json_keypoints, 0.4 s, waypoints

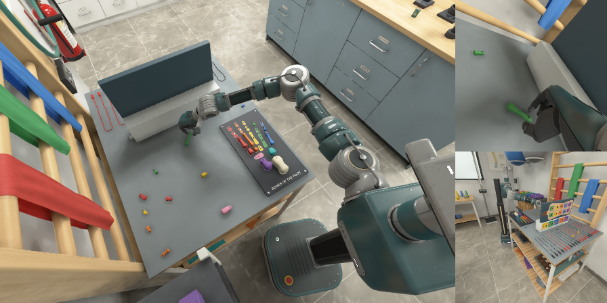R 514 -578 841, 1 0 -100, 90 -43 1, 11, tips 15 28 124, 15 65 125, 7 43 74, -10 40 66, -21 39 60. Base. Camera 427 19 1692, -7 -48 -88, -98 18 -2
{"arm": {"points": [512.3, -578.5, 961.0, 499.7, -571.2, 840.9, 527.9, -584.6, 841.2], "thumb": [14.7, 28.0, 124.2], "index": [15.3, 65.2, 125.4], "middle": [6.6, 43.4, 73.9], "ring": [-9.9, 40.3, 66.0], "little": [-21.0, 39.3, 59.6]}, "base": [0.0, 0.0, 0.000]}

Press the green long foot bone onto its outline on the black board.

{"arm": {"points": [523.5, -575.9, 949.4, 510.1, -569.2, 829.4, 538.0, -582.5, 829.5], "thumb": [14.6, 28.8, 124.3], "index": [15.2, 65.5, 125.4], "middle": [6.6, 43.4, 73.1], "ring": [-10.0, 40.2, 65.1], "little": [-21.7, 39.1, 58.9]}, "base": [-0.3, 0.0, 0.000]}
